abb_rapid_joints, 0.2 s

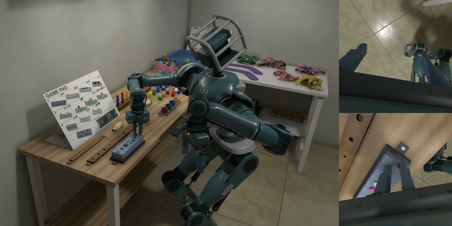R joints 79 32 -78 113 -96 100 167, 392 -93 58, -1 -1 -100, -100 -3 1, 19. L joints 149 80 -122 105 -74 113 -155, 352 432 237, 0 0 -100, 0 -100 0, 110. Torso joints 254. Base. Camera 775 1193 838, -35 -82 -44, -93 37 5
T_ROB_R: MoveAbsJ [78.7,32.3,-77.8,113.0,-96.3,99.8,167.2], vmax, fine, tool0;
T_ROB_R: g_MoveTo 18.7;
T_ROB_L: MoveAbsJ [148.8,80.1,-122.1,104.8,-74.0,112.7,-154.8], vmax, fine, tool0;
T_ROB_L: g_MoveTo 110.0;
Set_torso [254.4];
Set_base [0.0,0.0,0.0];

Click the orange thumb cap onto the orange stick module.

T_ROB_R: MoveAbsJ [79.7,32.2,-77.1,113.1,-95.0,100.7,167.0], vmax, fine, tool0;
